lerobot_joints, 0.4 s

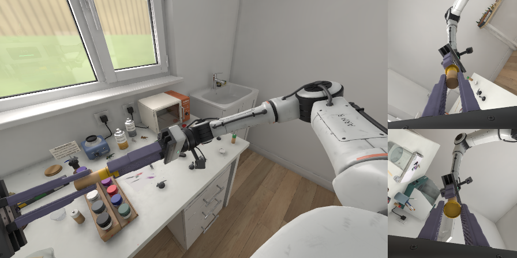R joints 100 56 -121 107 24 45 121, 430 -31 314, 0 100 0, -43 0 90, 35. L joints 33 44 -33 107 -48 54 -117, 432 28 313, 1 -100 0, -65 -1 -76, 22. Torso joints 330. Base. Head -35 34. Camera 143 -51 578, 68 -47 -56, -57 -82 0
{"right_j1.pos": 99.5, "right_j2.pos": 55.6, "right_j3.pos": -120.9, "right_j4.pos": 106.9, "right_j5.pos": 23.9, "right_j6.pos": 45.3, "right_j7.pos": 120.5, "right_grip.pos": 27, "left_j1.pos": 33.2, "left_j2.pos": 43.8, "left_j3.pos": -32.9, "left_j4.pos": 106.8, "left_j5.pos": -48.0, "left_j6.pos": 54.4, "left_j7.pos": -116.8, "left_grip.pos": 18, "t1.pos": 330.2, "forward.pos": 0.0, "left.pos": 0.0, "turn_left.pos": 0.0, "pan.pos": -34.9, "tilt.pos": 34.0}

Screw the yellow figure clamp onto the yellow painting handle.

{"right_j1.pos": 99.5, "right_j2.pos": 55.6, "right_j3.pos": -120.9, "right_j4.pos": 106.8, "right_j5.pos": 23.9, "right_j6.pos": 45.3, "right_j7.pos": 120.7, "right_grip.pos": 37, "left_j1.pos": 33.4, "left_j2.pos": 43.7, "left_j3.pos": -33.0, "left_j4.pos": 106.7, "left_j5.pos": -47.9, "left_j6.pos": 54.9, "left_j7.pos": -117.0, "left_grip.pos": 0, "t1.pos": 330.2, "forward.pos": 0.1, "left.pos": 0.0, "turn_left.pos": 0.0, "pan.pos": -34.9, "tilt.pos": 34.0}
